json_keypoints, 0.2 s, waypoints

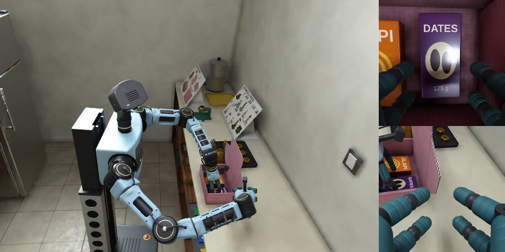R 619 -159 223, 25 81 -52, 97 -17 19, 24, tips 19 -20 131, 19 20 131, -19 20 131, -19 -20 131. L 521 27 62, 25 -1 -97, 11 -99 4, 58, tips 19 37 131, 19 -37 131, -19 -39 131, -19 38 130. Base. Camera 282 -998 1093, 5 84 -53, 100 -1 9
{"right": {"points": [588.6, -256.8, 285.8, 597.7, -155.4, 218.7, 639.9, -162.9, 227.2], "thumb": [18.6, -19.8, 131.3], "index": [18.6, 20.0, 131.2], "middle": [-18.6, 20.0, 131.2], "ring": [-18.6, -20.0, 131.1]}, "left": {"points": [490.6, 28.6, 178.4, 525.0, -11.8, 63.9, 516.2, 65.5, 60.5], "thumb": [18.6, 36.9, 130.9], "index": [18.6, -37.1, 130.7], "middle": [-18.6, -39.1, 130.7], "ring": [-18.6, 38.3, 130.5]}, "base": [0.0, 0.0, 0.000]}

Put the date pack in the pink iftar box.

{"right": {"points": [588.5, -256.9, 285.8, 597.8, -155.5, 218.7, 639.6, -163.0, 227.2], "thumb": [18.6, -19.9, 131.3], "index": [18.6, 19.7, 131.5], "middle": [-18.6, 19.7, 131.5], "ring": [-18.6, -19.7, 131.5]}, "left": {"points": [488.0, 48.2, 238.2, 524.2, 19.5, 124.2, 512.1, 72.5, 120.0], "thumb": [18.6, 24.5, 130.9], "index": [18.6, -24.8, 130.8], "middle": [-18.6, -26.8, 130.7], "ring": [-18.6, 25.9, 130.5]}, "base": [0.0, -0.1, 0.000]}
